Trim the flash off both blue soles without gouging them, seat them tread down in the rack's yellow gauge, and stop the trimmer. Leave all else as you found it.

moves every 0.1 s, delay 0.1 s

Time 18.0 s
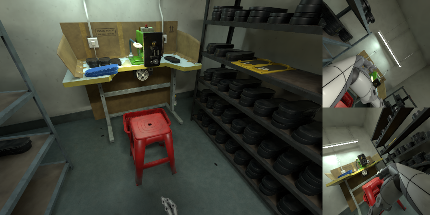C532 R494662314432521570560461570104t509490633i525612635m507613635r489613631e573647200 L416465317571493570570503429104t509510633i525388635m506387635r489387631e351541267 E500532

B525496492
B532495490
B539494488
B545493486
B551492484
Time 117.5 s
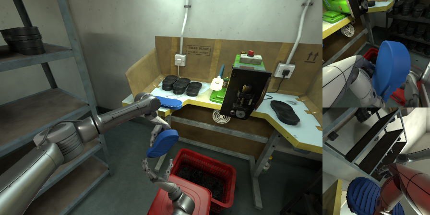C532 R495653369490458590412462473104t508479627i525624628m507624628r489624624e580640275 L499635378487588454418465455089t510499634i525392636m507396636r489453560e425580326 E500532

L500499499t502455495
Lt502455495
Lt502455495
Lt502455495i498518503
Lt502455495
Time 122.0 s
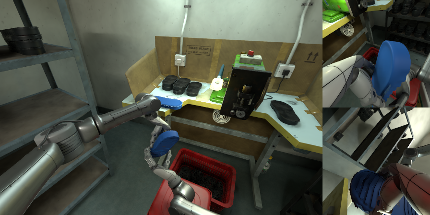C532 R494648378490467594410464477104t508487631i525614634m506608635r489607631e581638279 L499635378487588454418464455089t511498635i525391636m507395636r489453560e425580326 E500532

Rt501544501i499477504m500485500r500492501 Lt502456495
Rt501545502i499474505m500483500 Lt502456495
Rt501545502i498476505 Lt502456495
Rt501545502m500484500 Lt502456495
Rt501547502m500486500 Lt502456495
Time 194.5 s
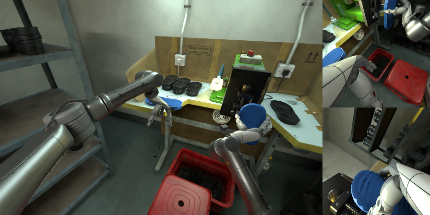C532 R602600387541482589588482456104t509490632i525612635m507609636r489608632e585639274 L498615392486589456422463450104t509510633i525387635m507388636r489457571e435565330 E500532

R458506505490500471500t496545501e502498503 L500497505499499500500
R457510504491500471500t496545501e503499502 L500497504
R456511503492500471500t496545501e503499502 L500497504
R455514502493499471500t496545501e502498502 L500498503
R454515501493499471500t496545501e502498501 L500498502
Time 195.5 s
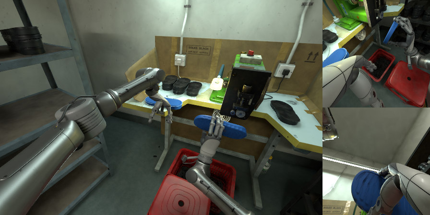C532 R555614389519474595521407470104t509490632i525612635m507609636r489608632e587638275 L498613397486588455422462450104t509510633i525387635m507388636r489457571e444561331 E500532

R451525495498499470500t496545501e497497508 L500499496501502500500
R451525494500500470500t496545501e495497508 L500500495
R451525493500501469500t496545501e494498508 L501500494500502500500
R451525493501502469500t496545501 L501500493501502501500
R452526492502502470500t496545501 L501500491501502501500
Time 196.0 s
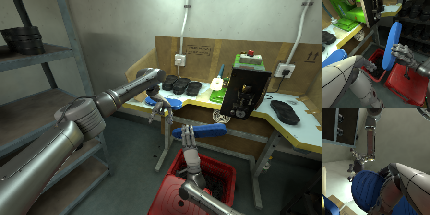C532 R529627387505469595469409472104t509490632i525612635m507609636r489608632e585637278 L499614396485589456421463452104t509510633i525387635m507388636r489457571e443562331 E500532

R453526491503503470500t496545501 L502500490501502500500
R454526491503504470500t496545501 L502501490501502500500
R454526490504505470500t496545501e489501503 L503502489501503500500e496501500
R456525490504505471500t496545501 L504503488501503501500
R465518492504504478500t496545501m500483500 L503506484501502501500
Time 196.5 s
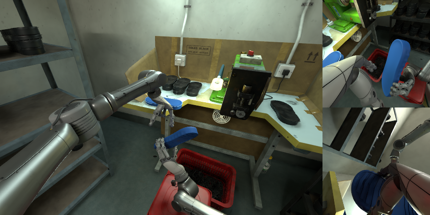C532 R504642382494464593425440472104t509490632i526612635m507609636r489608632e579638279 L500615392482589459419463455104t509510633i525387635m507388636r489457571e438564331 E500532

R478511494502503485500t496545501 L503511479501502500500
R490505498t496545501r500492501 L502512479
R497501499500501498500t496545501 L502510484
R500499500500500500500t496545501 L501506490
Rt496545501
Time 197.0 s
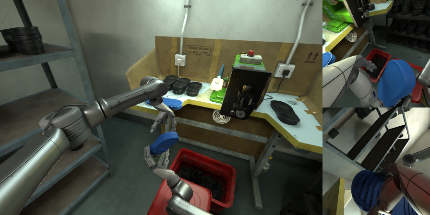C532 R493648379489462592412461474104t509490632i526612635m507609636r489608632e575640278 L502620383480590461418463456104t509510633i525387635m507388636r489457571e431568329 E500532

R500498500t496545501
Rt496545501
R500498499499500499500t496545501
Rt496545501
Rt496545501
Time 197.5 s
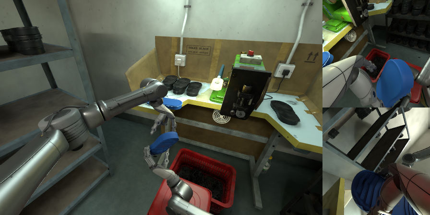C532 R493648379489462592412461474104t509490632i526612635m507609636r489608632e575640278 L502621383481590460418463456104t509510633i525387635m507388636r489457571e430569329 E500532

Rt496545501 L501499499
Rt496545501
Rt496545501
Rt496545501
Rt496545501
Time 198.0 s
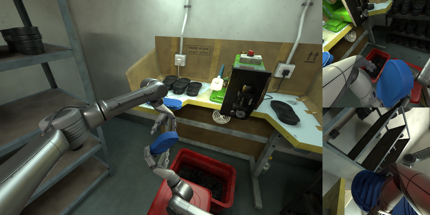C532 R493648379489463592411462474104t509490632i526612635m507609636r489608632e576640278 L502621383480590460418463456104t509510633i525387635m507388636r489457571e431569329 E500532

Rt496545501
Rt496545501
Rt496545501
Rt496545501
Rt496545501
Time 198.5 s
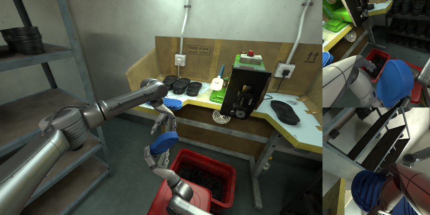C532 R493648379489463592412462474104t509490632i526612635m507609636r489608632e576640278 L502621383481590460418463456104t509510633i525387635m507388636r489457571e431569329 E500532

Rt496545501
Rt496545501
Rt497545501
Rt497545501
Rt497545501
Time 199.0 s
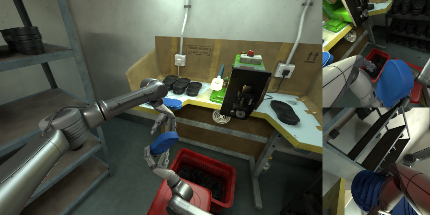C532 R493648379489463592412461474104t509490632i526612635m507609636r489608632e576640278 L502621383481590460418463456104t509510633i525387635m507388636r489457571e431569329 E500532

Rt497545501
Rt497545501
Rt497545501i498482504
Rt497545501
Rt497545501 L499500498
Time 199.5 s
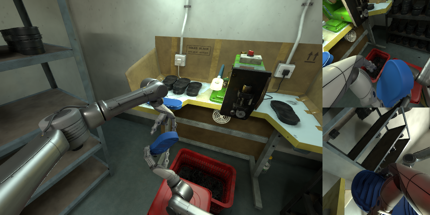C532 R493648379489463592412461474104t509490632i526612635m507609636r489608632e576640278 L502621383481590460418463456104t509510633i525387635m507388636r489457571e431569329 E500532

Rt497545501 L500501496
Rt497545501 L500503493
Rt497545501 L500506490
Rt497545501 L499508489
Rt497545501 L500508489500500499500
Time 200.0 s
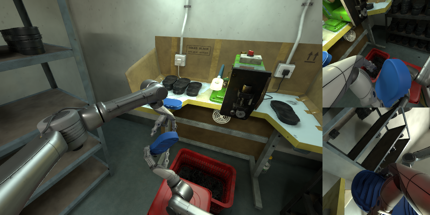C532 R493648379489463592412461474104t509490632i526613635m507609636r489608632e576640278 L502622381480590460418463456104t509510633i525387635m507388636r489457571e429571329 E500532

Rt497545501 L501507488
Rt497545501 L500508488
Rt497545501 L500507489
Rt497545501i497481504 L500505492
Rt497545501 L500503494
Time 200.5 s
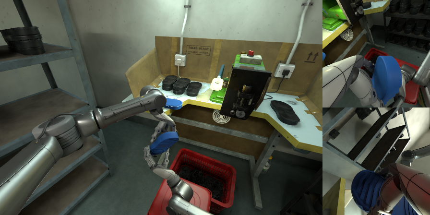C532 R493648379489463592412462474104t509490632i526613635m507609636r489608632e576640278 L502627375481590460418463456104t509510633i525387635m507388636r489457571e425574327 E500532

Rt497545501
Rt497545501
Rt497545501
Rt497545501
Rt497545501
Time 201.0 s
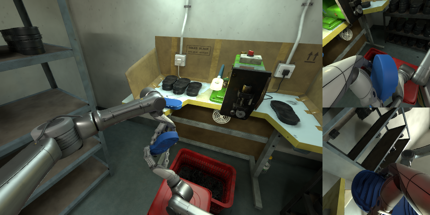C532 R493648379489463592412462474104t509490632i525612635m507609636r489608632e576640278 L502628374481590460418463456104t509510633i525387635m507388636r489457571e424575327 E500532

Rt497545501 Lt501494501i501505501m500503500
Rt497545501 Lt501492501i501507501m500505500
Rt497545501
Rt497545501 Lt500501500i500504500m500504500
Rt497545501i499482504 Li500504500m500504500
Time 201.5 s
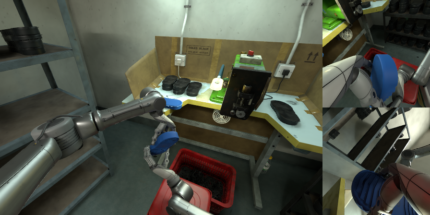C532 R493648379489463592412461474104t509490632i525612635m507609636r489607632e576640278 L502628374481590460418463456095t510504634i526394636m507392636r489457571e424575327 E500532

Rt497545501 Lm500504500
Rt496545501 Li500504500m500499500
Rt496545501 Li500504500m500499500
Rt496545501 Lt500492502i500501500m500503500
Rt496545501 Lt501474503i499509501m499512500r500500497
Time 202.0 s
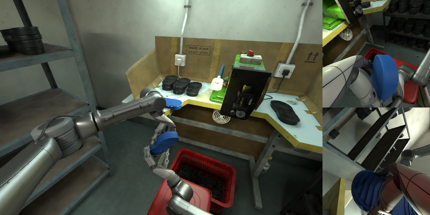C532 R493648379489463592412461474104t509490632i525612635m507609636r489608632e576640278 L502628374481590460418463456096t509508633i526398636m507393636r489457571e424575327 E500532

Rt496545501 Lt502458500i498518501m499520499
Rt496545501 Lt502454498i498524501m499524498r500500497
Rt496545501 Lt501459497i498526500m499526497r500500497
Rt496545501 L500499499500499500500t500461497i498527500r500500497
Rt496545501 Lt500461497r500500497
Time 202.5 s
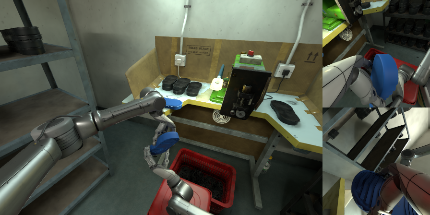C532 R493648379489462592412461473104t509490632i525612635m507609636r489607632e576640278 L502628374481590460417464457085t511498635i526398636m507395636r489456568e424575327 E500532

Rt496545501 Lt500461496r500499497
Rt496545501 Lt500460496r500499497
Rt496545501 Lt500460497r500499497
Rt497527503i499489503m500490500r500495501 Lt500460497r500499497
Rt499504501i500498501m500498500r500499500 Lt499460497
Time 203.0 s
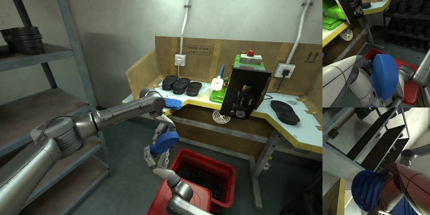C532 R493648379489462592412461473104t509490632i525612635m507609636r489607632e576640278 L502628374482590460418464456085t511498634i526399636m507396635r489455563e424576327 E500532

Rt500499500i500500499m500501500r500501500 Lt499460497r500499499
Ri500499500 Lt499460497r500499499
Rt500501501i500499500m500501501r500502500 Lt499460497
Rt500502501i500500499m500502500 Lt499460497
Rt500500499i500504497m500504499r500504499 Lt498460497
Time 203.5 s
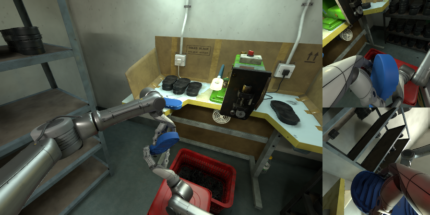C532 R493647379489463592412461473104t508484631i525615634m507610636r489609632e576640278 L503628374482590460417464456085t511498634i526399636m507396635r489454560e424576327 E500532

Rt500496497i500506494m500509495r500509496 Lt498460497m500525498
Rt499492495i499509491m500511494r500510495 Lt498460497
Rt499493496i500517487m500510495r500510494 Lt498460497
Rt500498498i500508495m500505497r500507496 Lt498460497
Rt500501500i500501501 Lt498460496
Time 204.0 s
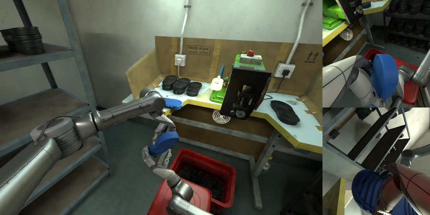C532 R493648380489463592411462474104t507478627i525625625m507622630r489620627e576640278 L502628374482590460418464456085t511498634i526399636m508396636r489454560e424576327 E500532

Ri500494505 Lt497460496
Rm500501500 Lt497460496
Ri500497502 Lt497460497
Lt497460497
R500500497 Lt497460497i498525500
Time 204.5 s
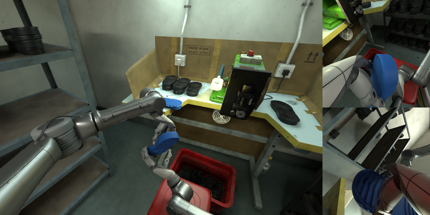C532 R493648380489463592411462474104t507479627i525624628m507624629r489624625e576640278 L502628374482590460418464456085t511499634i526399636m508396636r489454560e424576327 E500532

R501502492 Lt497460497
R501505482500500501500 L500498499t497460497
R500507470499500502500 L499497499500501500500t497460496
R493503462495500505500e505512471 L495492500501503498500t496460496
R481490463487499511500 L487483501502507495500t496460497
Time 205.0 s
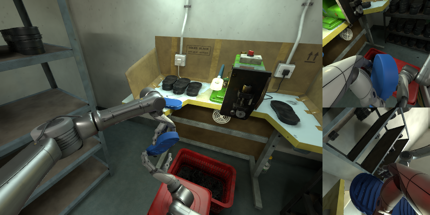C532 R493650373489463592412460474104t508479627i525623628m507624629r489624625e577642272 L502628374482590460418464456085t511499634i526399636m508396636r489454560e424575327 E500532

R470478468481498517500 L478475501504511493500t496460497
R467473475479498521500 L472471499506514491500t496460497
R470476480479498523500 L469470495508515489500t496460496
R476482484480497523500 L466472491510515488500t496460496
R482489487482496524500e470506474 L464475486511515488500t496460496e454499481
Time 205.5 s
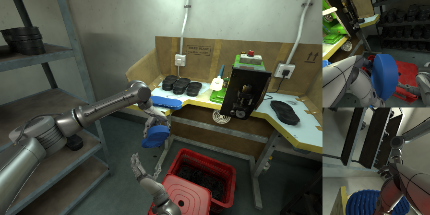C532 R481642358494492599429430490104t508479627i525623628m507624629r489624625e567651251 L492616375487595471407479471085t510499634i526399636m508396636r489454560e411573324 E500532

R489496489483496525500e479503481 L462477482513515489500t496460497
R495502490484496526500e487501486 L461478478515515489500t496460497
R502508489485495526500e497501489 L460480474517514488500t496460497
R507513488485494526500e505501490 L460483472518513489500t495460496
R512516487486494526500 L461485471518511491500t495459496
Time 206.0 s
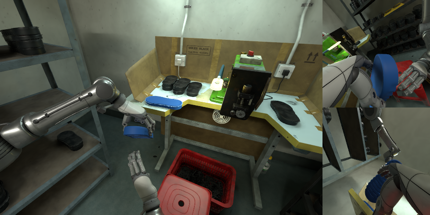C532 R475643353484518597467406512104t508479627i525623628m507624629r489624625e558653240 L473605366504600499400504495085t510499634i526400636m508397636r489454560e385574310 E500532

R516518484486495527500 L463485471518510492500t495460496
R518518481486495527500 L465485471518509493500t495460497i498524500
R518518477486495527500 L467486472518508495500t495460497
R518517474486495527500 L468486474518507496500t495459496m499523497
R518516471486495526500e519498476 L470486476517507497500t495459496
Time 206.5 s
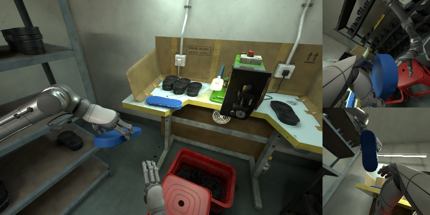C532 R482652344462529588511407536104t508479627i525623628m507624629r489624625e565653232 L455597354520593530403515516085t510499634i527400636m508397636r489454560e362575285 E500532

R517515468486496526500e518497474 L472485478516506498500t495459496
R517514465485497526500e517496470 L474485480515505499500t495459497
R516511463485497527500 L475484482515504500500t495460497
R514509462486497526500 L477484484514504500500t495460496
R512507464487497523500 L481486487512503501500t494459496
